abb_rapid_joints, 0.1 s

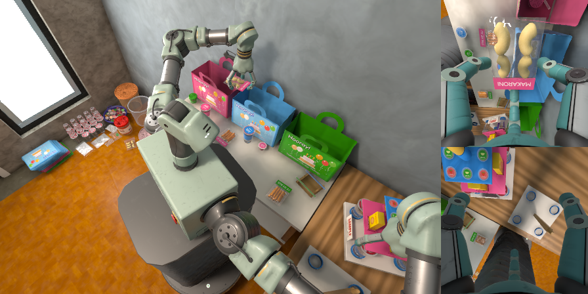R joints 129 80 -93 117 -146 149 -41, 369 -472 376, 24 -18 -95, -95 -26 -19, 142, tips 0 -82 147, 71 41 147, -71 41 147. L joints 111 56 -95 101 -119 124 52, 473 324 305, 1 0 -100, 66 75 0, 74, tips 0 48 146, 42 -25 147, -33 -19 146. Torso joints 321. Base. Camera -82 -332 1033, 31 47 -82, 83 -56 0
T_ROB_R: MoveAbsJ [129.3,80.3,-93.2,117.2,-146.0,148.9,-40.6], vmax, fine, tool0;
T_ROB_R: g_MoveTo 142.1;
T_ROB_R: Set_thumb [0.0,-81.8,146.7];
T_ROB_R: Set_index [70.7,40.8,146.7];
T_ROB_R: Set_middle [-70.7,40.8,146.7];
T_ROB_L: MoveAbsJ [111.4,55.5,-95.0,100.6,-119.1,123.7,51.6], vmax, fine, tool0;
T_ROB_L: g_MoveTo 73.8;
T_ROB_L: Set_thumb [0.0,48.2,146.3];
T_ROB_L: Set_index [42.0,-24.6,146.6];
T_ROB_L: Set_middle [-32.8,-18.9,145.6];
Set_torso [321.2];
Set_base [0.0,0.0,0.0];

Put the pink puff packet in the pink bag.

T_ROB_L: MoveAbsJ [115.0,61.6,-101.0,93.2,-121.8,124.8,34.6], vmax, fine, tool0;
T_ROB_L: g_MoveTo 59.2;
T_ROB_L: Set_thumb [0.0,43.1,145.8];
T_ROB_L: Set_index [37.0,-19.1,146.4];
T_ROB_L: Set_middle [-32.9,-18.4,145.5];
Set_base [-0.1,0.0,0.0];
